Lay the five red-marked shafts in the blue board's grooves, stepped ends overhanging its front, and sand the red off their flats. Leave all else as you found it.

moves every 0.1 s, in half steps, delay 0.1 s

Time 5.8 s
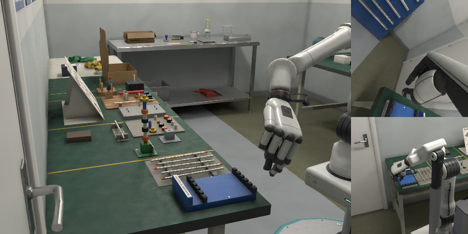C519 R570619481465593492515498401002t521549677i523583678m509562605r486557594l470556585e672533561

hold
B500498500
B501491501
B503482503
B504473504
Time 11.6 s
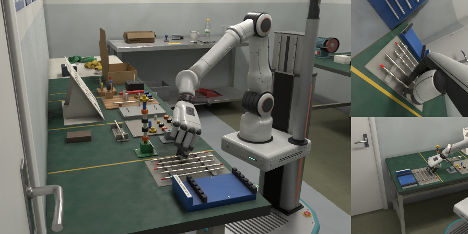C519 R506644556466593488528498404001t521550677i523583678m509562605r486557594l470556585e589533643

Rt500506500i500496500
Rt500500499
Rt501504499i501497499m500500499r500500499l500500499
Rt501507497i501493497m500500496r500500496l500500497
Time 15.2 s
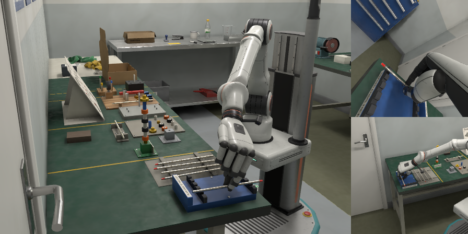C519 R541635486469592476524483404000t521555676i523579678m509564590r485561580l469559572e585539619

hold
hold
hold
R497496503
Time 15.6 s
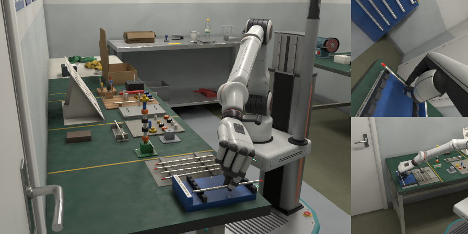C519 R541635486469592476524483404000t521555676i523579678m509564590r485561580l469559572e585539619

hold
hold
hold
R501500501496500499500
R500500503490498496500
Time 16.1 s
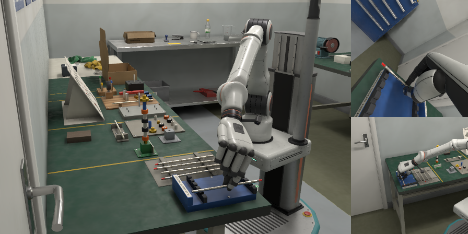C519 R541635486469592475524482405000t521555676i523579678m509564590r485561580l469559572e585539620

R497502506486496495500
R495500506484498496500
R494504503483498495500
R494504503481498496500
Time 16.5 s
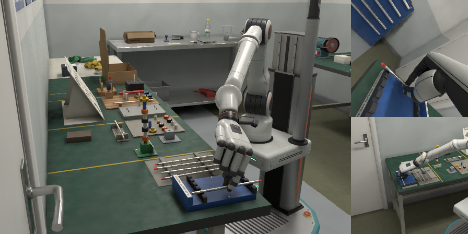C519 R541636486472590467525474407000t521555676i523579678m509564590r485561580l469559572e585538621

R493506502
R496504502494500500500
R499504501
R500504503
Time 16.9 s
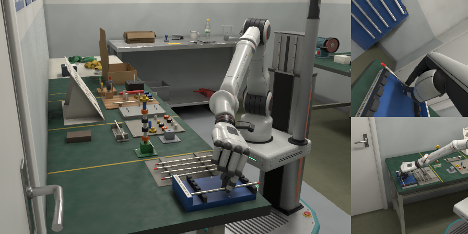C519 R540638486474587459525465410000t521555676i523579678m509564590r485561580l469559572e583539620

hold
hold
hold
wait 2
R501500501
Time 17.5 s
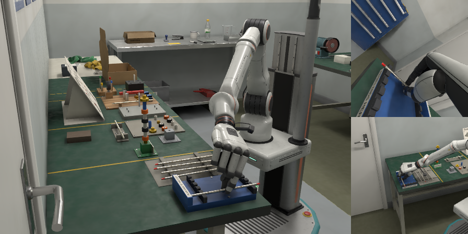C519 R540638486474587459525465410000t521555676i523579678m509564590r485561580l469559572e583539620

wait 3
R500498503t501505499i501495499
R499496504t500501500i500499500
R499496504t500499500i500501500l500500501
R499494504t500498500i500501500l500500501
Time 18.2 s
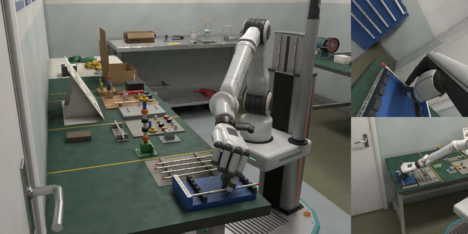C519 R540638486474587459525465410000t521554676i523580678m509564590r485561580l469559572e583539620

R499490504t500498500i500502500l501500500
R500484506l501500499
R500480506503504497500
R499476504506508497500t500498500m500498504r501497504l501498503
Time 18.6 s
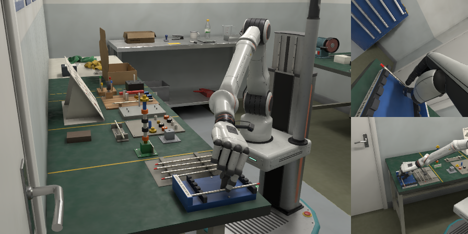C519 R539636487474588459525465410000t521552676i523582678m509564590r485561580l469559572e584538621

R497480506508512497500i499501500m500497506r500498504l500499505
R496486507510514495500t500498500i499501500m500499510r500497510l501497509
R496490504511516494500i499501500
R497492503511514494500i500501500m500500505r500500505l500500504
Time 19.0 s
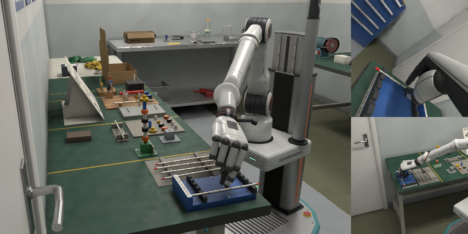C519 R539633488474592469513472405001t521550676i522583678m509562599r486558589l469556581e586537623

R499494504510512495500t501499500m500500503r500500503l501500502
R497496506508512497500m500500503r500500503l501500502
R497496506508512497500m499500503
R496496504511514497500m499500503r500499502l501499502
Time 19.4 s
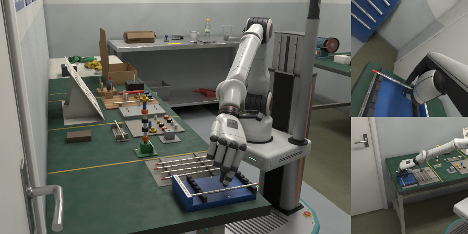C519 R538633489475594476505477403002t521549676i522584678m509562602r486558592l469556583e586537622

R496498504513514495500
R495498506513516495500
R495498509513520498500
R495496509513522498500
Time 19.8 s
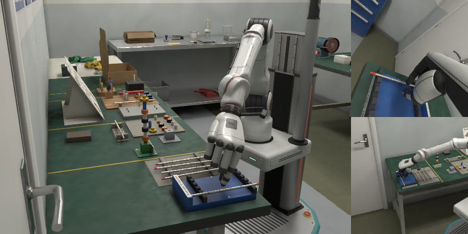C519 R537632490476597489491487401002t522549676i522584678m508561605r486557594l470555585e586538620

R493498510513526498500m500500501
R489498512511532502500
R491498513510536504500
R489498517509546505500
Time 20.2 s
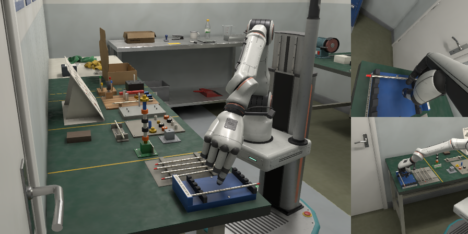C519 R535632493476597503469495405002t522549676i522584678m509561606r486557594l470555585e587539617

R487498520509556505500
R482496522507564507500
R480498528506574508500
R480500530505582510500
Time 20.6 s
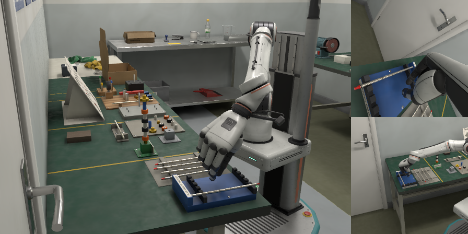C519 R531632498479596517428497430002t522549676i522584678m509561606r486557594l470555585e589542610

R477500533502586510500
R477500536500588508500
R477500536496586507500
R479500538493586507500
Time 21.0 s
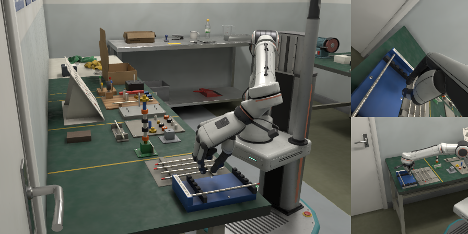C519 R527632505489596525401491488002t522549676i522584678m509561606r486557594l470555585e587550597

R479500540490586507500
R477502542488586508500
R479502540486584506500
R479502540483584506500
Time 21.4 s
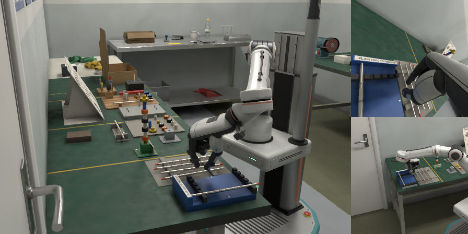C519 R522632513497599516415489551002t522549676i522584678m509561606r486557594l470555585e581558589

R480502542483584506500
R480504542485580505500
R487512534486568503500
R491520527490554502500
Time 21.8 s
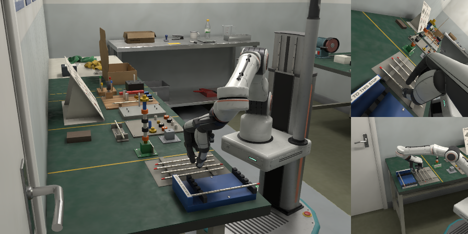C519 R517633520498600503457496590002t522549676i522584678m509561606r486557594l470555585e574563586

R496528519497532500500
R499526510499512499500
hold
R500502503501500499500
